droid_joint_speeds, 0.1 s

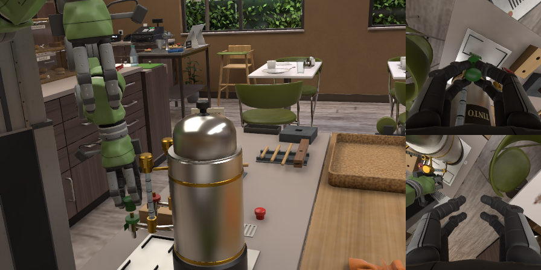R joints -8 41 62 17 111 161 149, 636 -108 1200, 3 4 -100, 86 -51 1, 26, tips 18 -21 147, 18 21 147, -18 21 147, -18 -21 147. L joints -27 4 29 79 118 141 106, 489 24 931, 8 8 -99, -73 68 0, 6, tips 19 10 145, 18 -12 145, -18 -11 146, -18 9 146. Torso joints 805. Base. Camera 1197 -458 1331, -67 68 -29, 73 69 -5

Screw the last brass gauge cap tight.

[0.00, 0.00, 0.01, -0.01, 0.00, 0.01, -0.01, 0.80, 0.000, 0.000, 0.000, 0.000, 0.000, 0.000, 0.000, 0.000, 0.000, 0.000, 0.000, 0.000, 0.00, 0.03, -0.11, 0.01, 0.10, -0.14, 0.11, 1.00, 0.000, 0.000, 0.000, 0.000, 0.000, 0.000, 0.000, 0.000, 0.000, 0.000, 0.000, 0.000, 0.000, 0.000, 0.000, 0.00]
